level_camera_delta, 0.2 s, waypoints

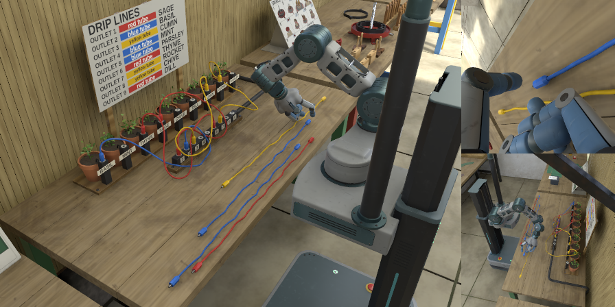R 275 878 1497, 60 74 30, -76 41 50, 17, tips 0 -42 158, -17 0 122, 0 -5 145, 23 0 94. Base. Camera 916, -1 58 82, 100 1 0

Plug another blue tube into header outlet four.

R504521505500502501498t500499500i494500490m500498499r501500505 B500500500
